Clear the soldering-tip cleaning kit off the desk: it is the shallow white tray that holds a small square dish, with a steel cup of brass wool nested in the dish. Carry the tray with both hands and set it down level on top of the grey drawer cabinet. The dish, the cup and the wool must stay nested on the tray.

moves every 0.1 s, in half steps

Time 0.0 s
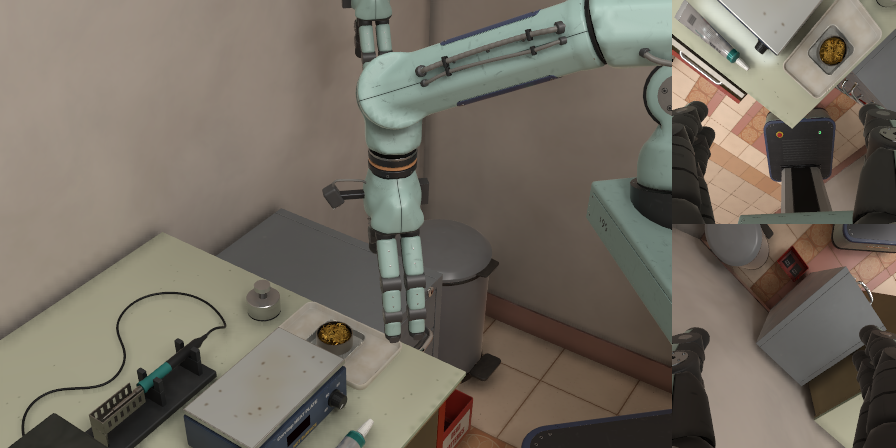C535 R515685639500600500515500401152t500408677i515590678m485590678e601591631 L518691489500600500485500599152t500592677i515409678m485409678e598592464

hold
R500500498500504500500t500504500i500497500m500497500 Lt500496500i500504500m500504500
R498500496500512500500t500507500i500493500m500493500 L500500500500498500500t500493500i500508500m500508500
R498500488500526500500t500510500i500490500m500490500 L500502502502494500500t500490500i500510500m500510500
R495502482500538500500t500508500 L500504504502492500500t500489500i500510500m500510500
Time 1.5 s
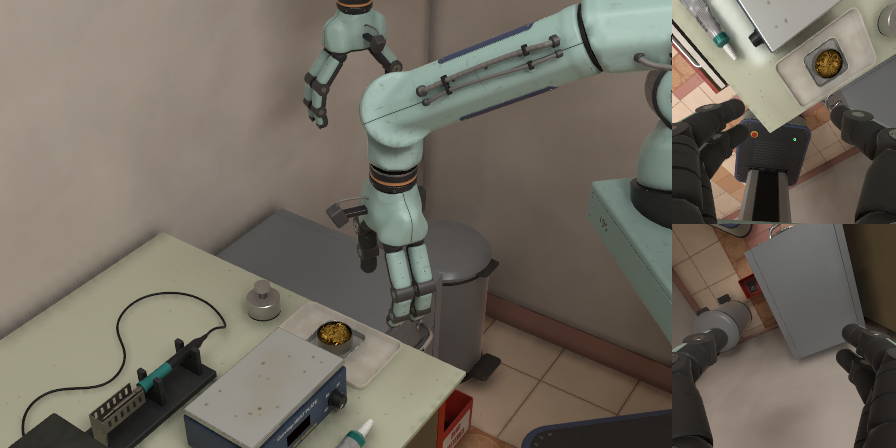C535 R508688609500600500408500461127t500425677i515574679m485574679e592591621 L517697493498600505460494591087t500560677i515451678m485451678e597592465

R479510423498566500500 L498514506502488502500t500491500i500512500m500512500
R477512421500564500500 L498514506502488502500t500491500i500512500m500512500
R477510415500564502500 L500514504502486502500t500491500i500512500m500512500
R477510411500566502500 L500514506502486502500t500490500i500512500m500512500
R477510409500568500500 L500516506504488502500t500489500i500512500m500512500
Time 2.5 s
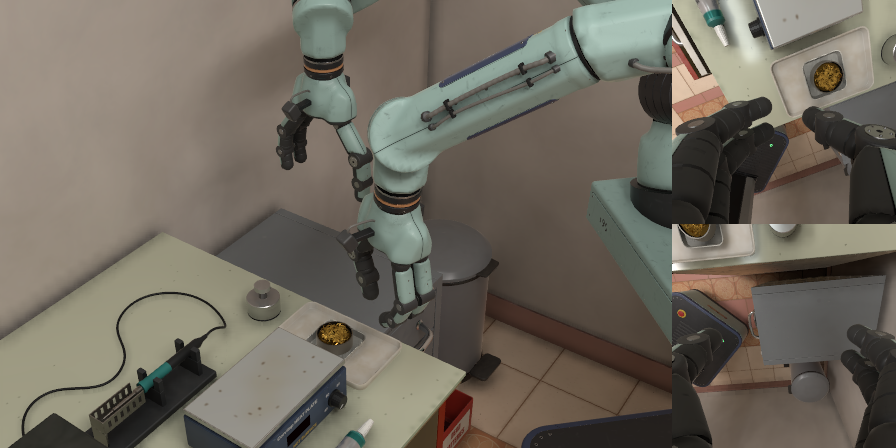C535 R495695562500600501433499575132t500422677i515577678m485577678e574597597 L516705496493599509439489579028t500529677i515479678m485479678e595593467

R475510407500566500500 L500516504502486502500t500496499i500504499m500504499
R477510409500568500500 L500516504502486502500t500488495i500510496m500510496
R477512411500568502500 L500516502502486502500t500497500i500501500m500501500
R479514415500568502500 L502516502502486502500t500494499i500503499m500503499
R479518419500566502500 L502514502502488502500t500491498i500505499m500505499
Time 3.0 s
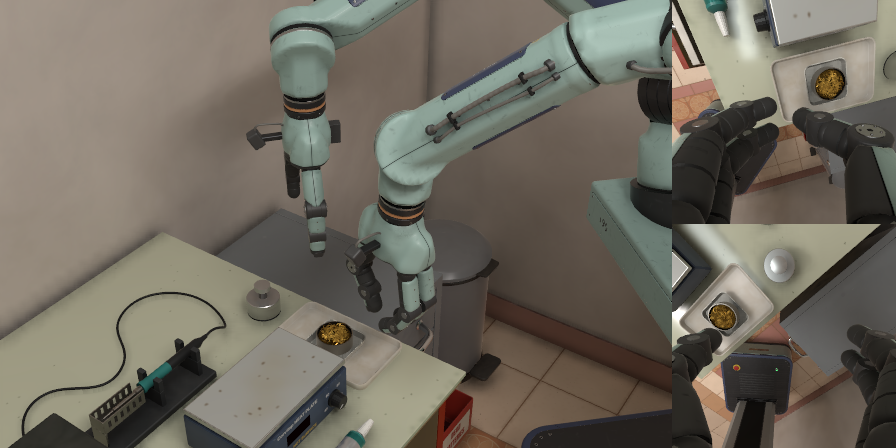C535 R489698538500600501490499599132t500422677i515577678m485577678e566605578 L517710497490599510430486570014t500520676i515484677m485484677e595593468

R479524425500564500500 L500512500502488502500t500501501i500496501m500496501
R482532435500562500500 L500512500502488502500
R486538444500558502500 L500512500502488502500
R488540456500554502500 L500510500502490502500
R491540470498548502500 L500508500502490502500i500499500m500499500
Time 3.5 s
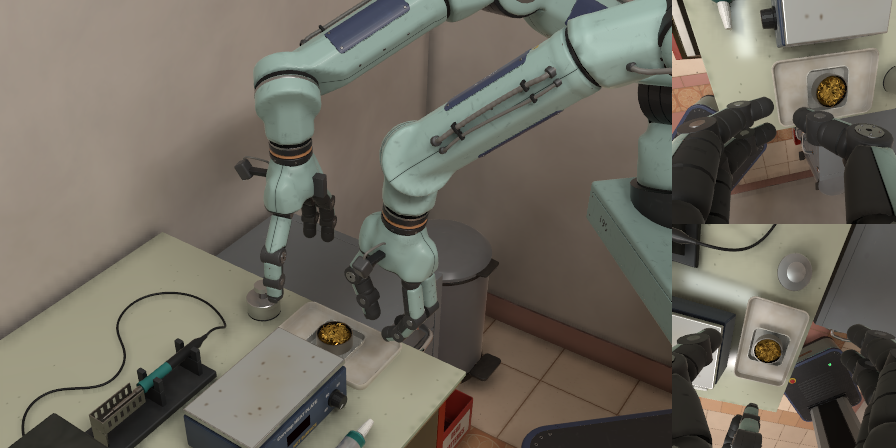C535 R485707523501600501543498590132t500422677i515577678m485577678e561615562 L516713497488599511423484562019t500521677i515480678m485480678e595593469

R495540480498540502500 L500508502500492502500
R498534490500534502500e492516494 L502506502500494502500
R500526494500526500500e492514498 L502504502500496502500
R498516500500516500500e496506498 L500502498
R500510500500508500500 L500502500500498500500
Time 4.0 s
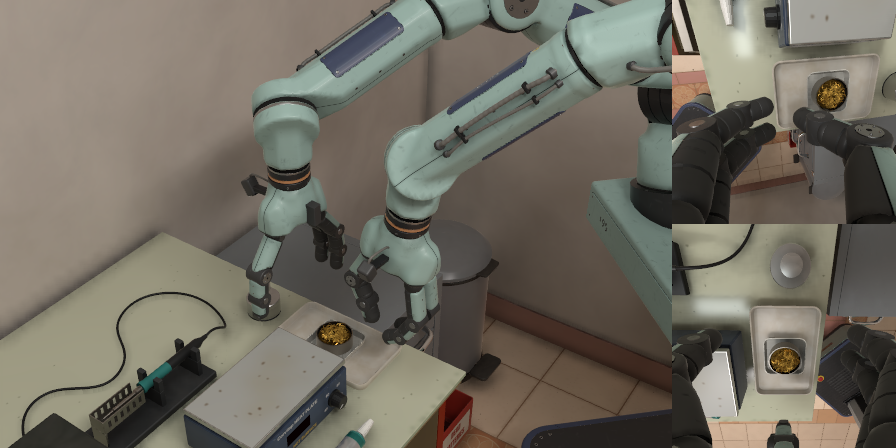C535 R484714521501600501563499577132t500422677i515577678m485577678e559619559 L517714497486599510421483558019t500521677i515480678m485480678e595593470

hold
hold
hold
R500510502 L500510500
R500524502 L500524500
R502538502500502500500 L500538502
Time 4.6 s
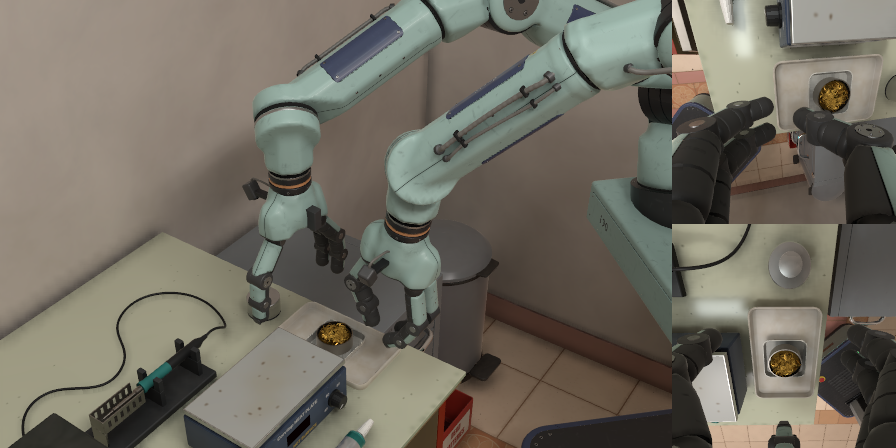C535 R484717521501600501564499577132t500422677i515577678m485577678e559620559 L517717497486599510420483558019t500521677i515480678m485480678e594594470

R502544502 L502546502
R502546502 L502550502e478522497
R500546502 L502548500e478522497
R500544500 L500546500
R500538500 L500540500
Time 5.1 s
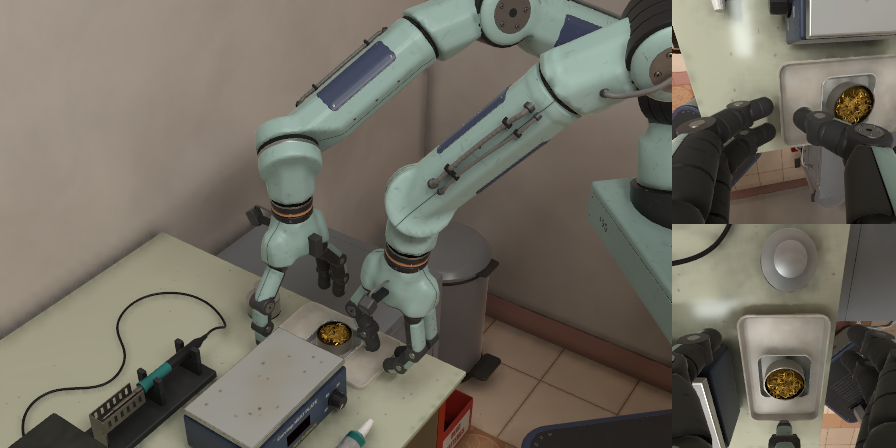C535 R485729521501600501564499576132t500422677i515577678m485577678e556624558 L517729497486599510420483558019t500521677i515480678m485480678e588600471

R500532500 L500534500
R502528500 L500526500
R500518500 L502520500
R500510500 L500512500
Li500499501m500499501
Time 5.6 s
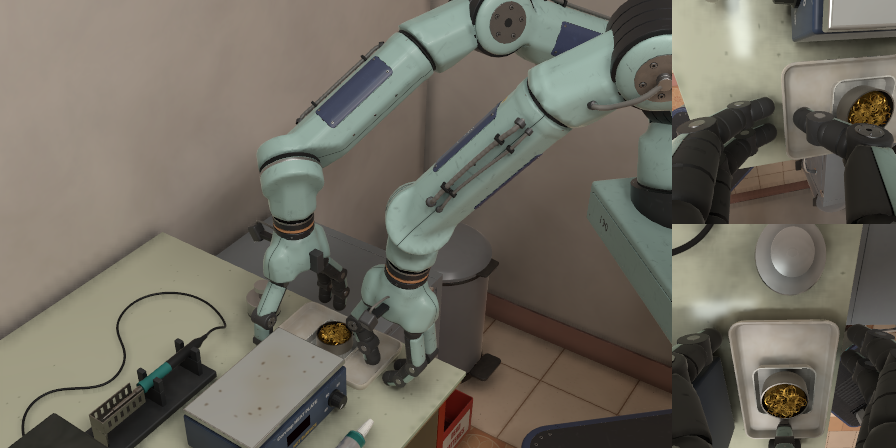C535 R485735521501600501565499576132t500422677i515577678m485577678e555627558 L517735497486599510420483558018t500521677i515481677m485481677e585602472

hold
Li500498502m500498502
hold
Li500497502m500497502
Lm500497502
R498498500t500503500i500499500m500499500 L498508500t500498500i500499501m500499501
Rt500506500i500495500m500495500 Lt500495500i500503501m500503501
hold
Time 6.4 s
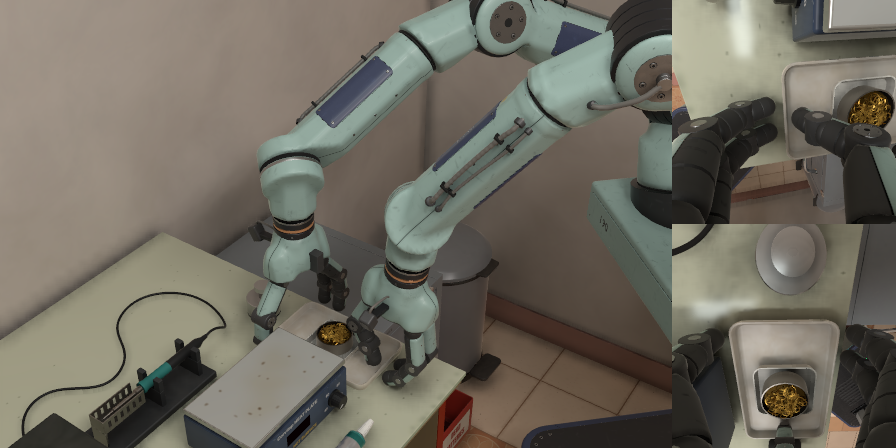C535 R485735521501600501565499576126t500426677i515574678m485574678e555627558 L517735497487599510420483558013t500518677i515483677m485483677e585602472

Ri500495500m500495500 Lt500495500i500504501m500504501
Ri500495500m500495500 Lt500495500i500504501m500504501
Rt500501500i500495500m500495500 Lt500495500i500504501m500504501
Rt500502500i500495500m500495500 Lt500495500i500504501m500504501
Rt500503500i500495500m500499500 Lt500495500i500505500m500505500
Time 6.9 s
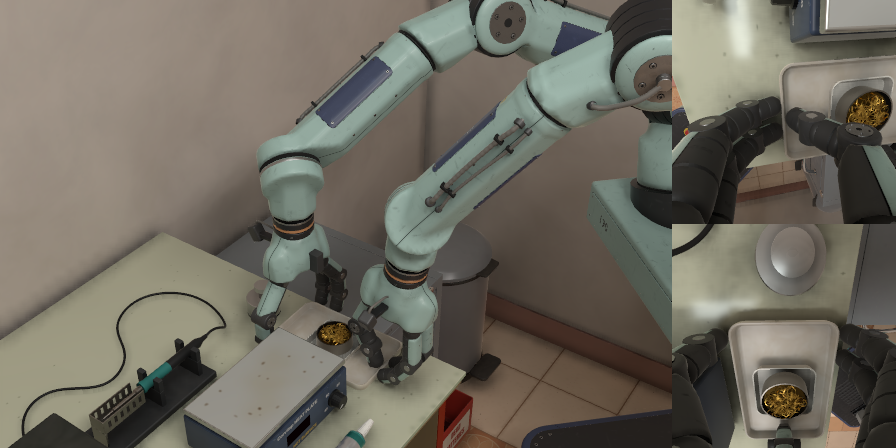C535 R485735521501600501565499576117t500428677i515568678m485569678e555627558 L517735497486598510420483558003t500513677i515488678m485488678e585602472

R500500500t500503500i500495500m500501500 L502508500t500497499i500502499m500502499
Rt500504500i500495500m500501500 Lt500491496i500507497m500506497
Rt500501500i500500501 Lt500486492i500511494m500511494
Rt500505501i500494501m500494501 Lt500484492i500513494m500513494
Rt500513501i500488501m500488501 Li500513494
Rt500519501i500483500m500483501
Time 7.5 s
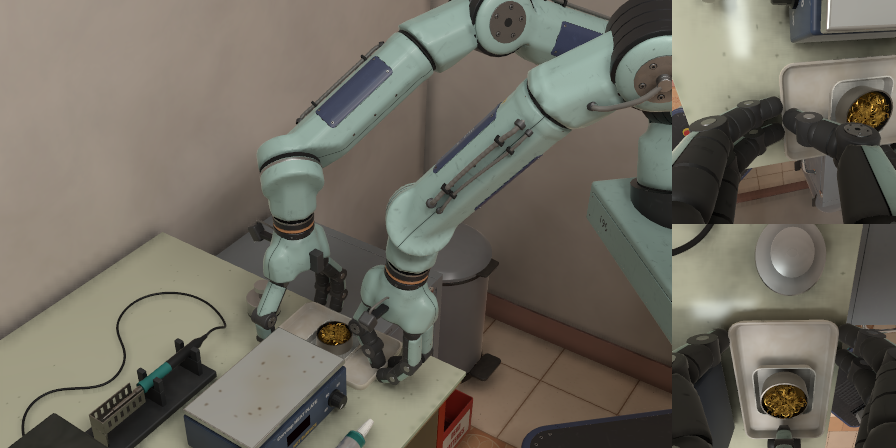C535 R485735521501600501565499576111t500432677i515565678m485567678e555627558 L517735497485598510421482558000t500510675i515490677m485490677e585602472

Rm500485501
Rt500519500i500483500m500484500
hold
Ri500484500
Rm500485501
L502504500
R500494500 L502496500
R500486500 L502486500
R500474500 L502474500500502500500
R500468500 L502468500
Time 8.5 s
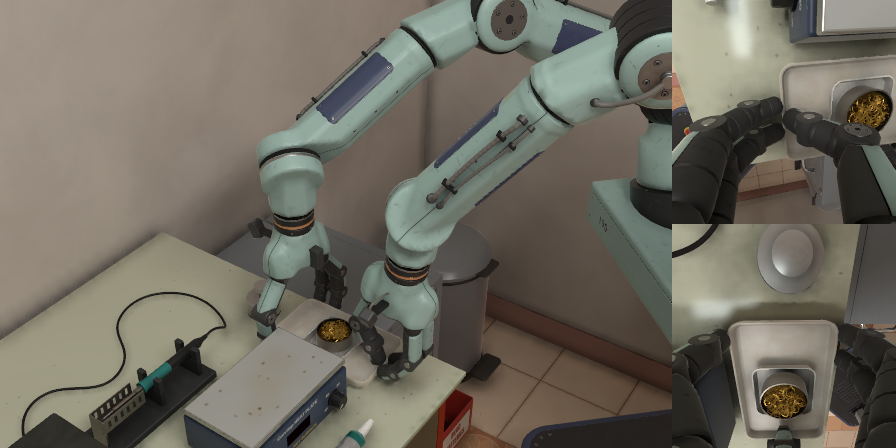C535 R485733521501600501564499577110t500432677i515564678m485566678e556626558 L517732497486598510421482558000t500510675i515490677m485490677e587601471

R500470500 L502472500
R500478500 L500478500i500508497
R500486500 L498486500m500508497
hold
hold
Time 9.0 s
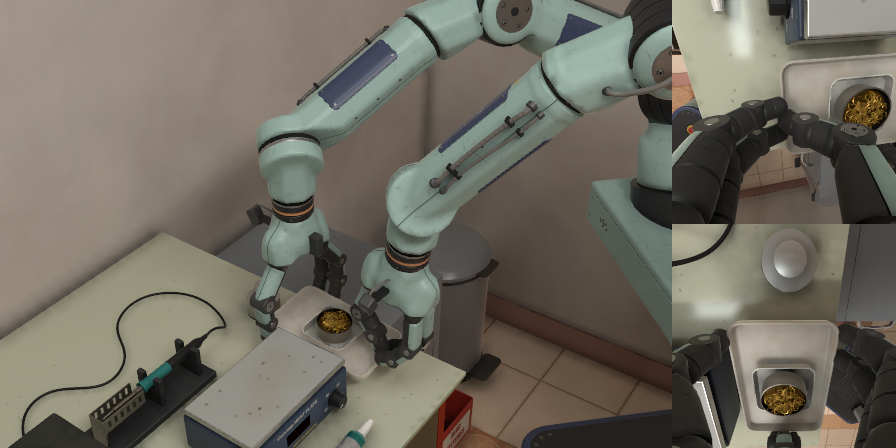C535 R485728521500600501565499576110t500432677i515564678m485566678e557623558 L517728497486598510421482559000t500505673i515495676m485495676e589599471

Lt500490495i500508496
hold
R500502500 L500502502t500496498i500503498m500503498
R500506500 Lt500508502i500493501m500493501
R500510500 L500506500t500516503i500486502m500486502
R500512500 L500508500t500516503i500486502m500486502
R500516500 L502510500i500490502
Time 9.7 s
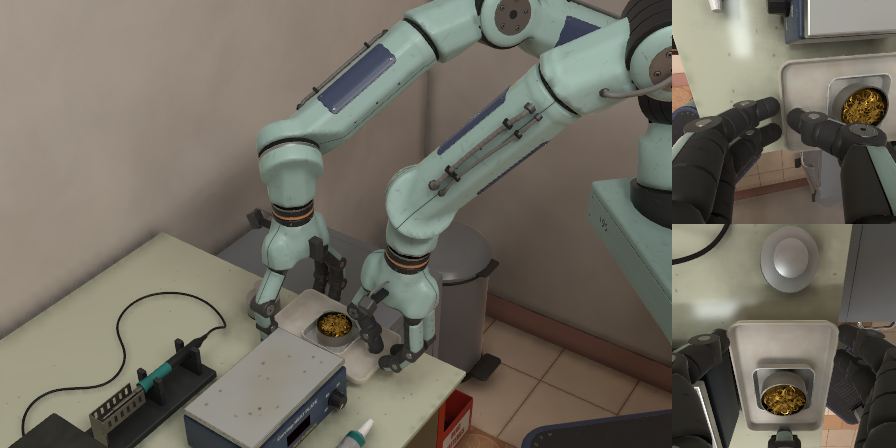C535 R485730521500600501565499576110t500432677i515564678m485566678e556624558 L517729497486598510421482559011t500517676i515484677m485484677e588599471

R500516500 L502512500m500496501
R502516500 L500514500t500501500
R500516500 L500514500
R500514502 L500514500
R500510502 L500514500
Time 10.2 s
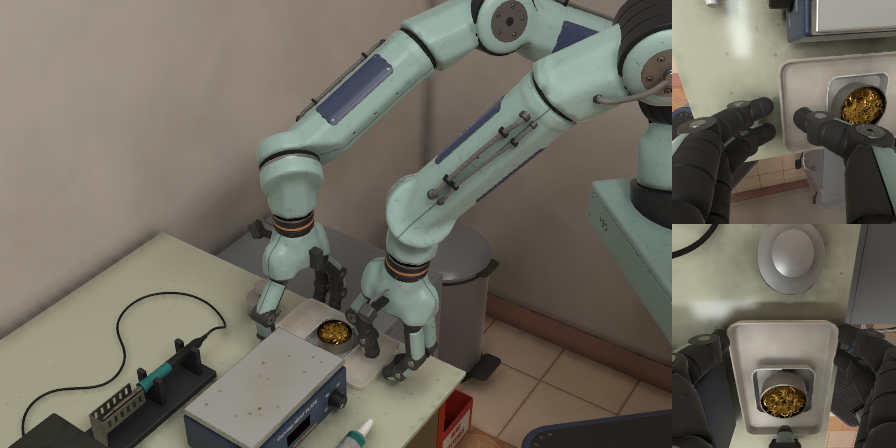C535 R485734521501600501565499576110t500432677i515564678m485566678e555627557 L517732498486598510421482559019t500522676i515480678m485480678e587601472

R500506500 L500514500
R500506500 L500512500
L500512498
L500510498
L500510500
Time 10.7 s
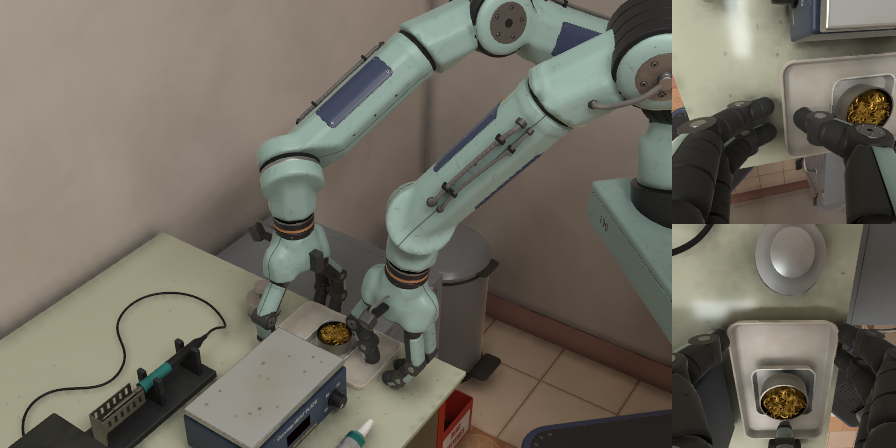C535 R485736521501600501565499576110t500432677i515564678m485566678e555627558 L517735497486598510421483559018t500522676i515481678m485481678e585602472

L500510500
Lm500498501
Li500498501
L498510500
Li500497501m500497501
Lt500499500i500499501m500499501
Lt500495500i500503501m500503501
hold
Lt500495500i500503501m500503501
Lt500495500i500503501m500503501
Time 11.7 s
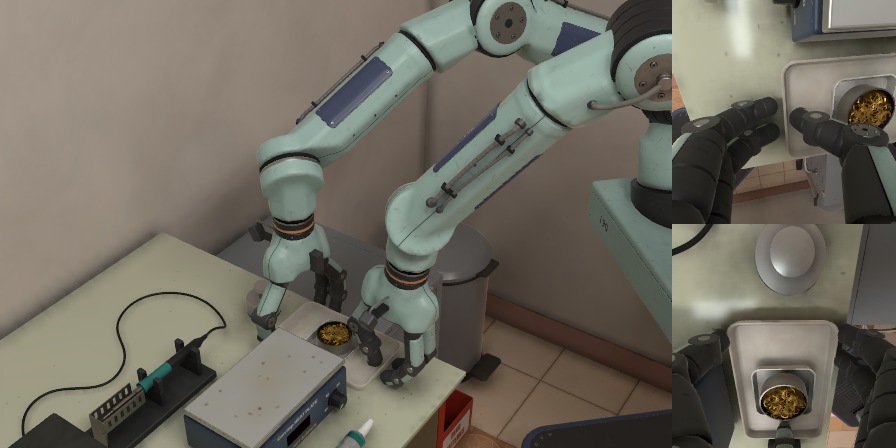C535 R485736521501600501565499576110t500432677i515564678m485566678e555627558 L517735497486599510421483559010t500517676i515485677m485485677e585602472

Lt500495500i500503501m500503501
Lt500495500i500503501m500503501
Lt500495500i500504500m500504500
Lt500495500i500505500m500505500
Lt500497498i500502499m500502499
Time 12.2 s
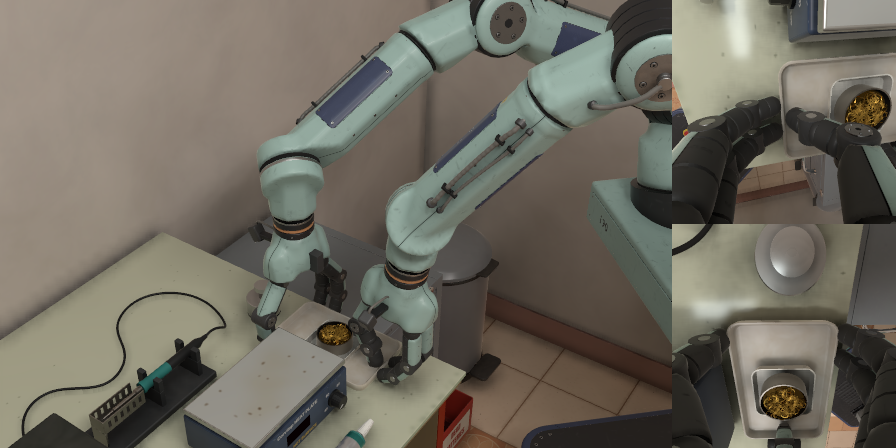C535 R485736521501600501565499576110t500432677i515564678m485566678e555627558 L516735498485598511421482559002t500513677i515488678m485488678e585602472

Lt500491496i500507497m500507497
Lt500485492i500511494m500511494
Lt500484492i500512494m500512494
Lt500485493i500512495m500512495
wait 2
L500506502
R500498500 L496502504
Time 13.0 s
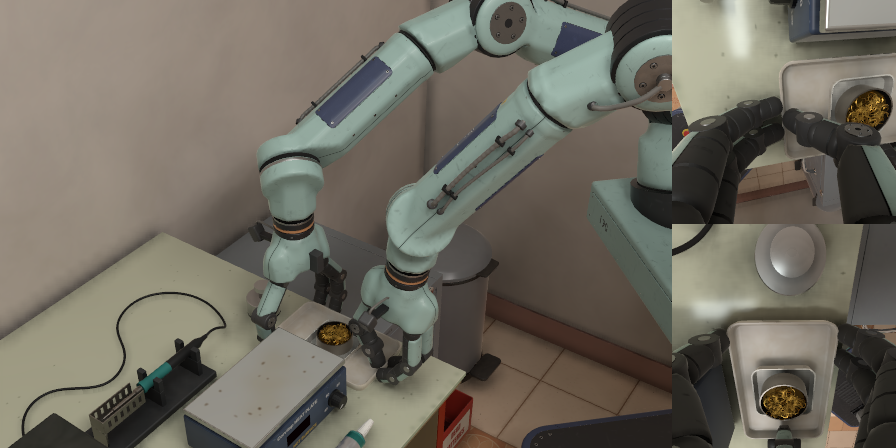C535 R485736521501600501565499576110t500432677i515564678m485566678e555627558 L516735498485598511421482559000t500510675i515490677m485490677e585602472

R500494500 L496496504
R500486498 L498486502
R502474498 L498474500
R502468498 L498466500
R502470500 L498468502
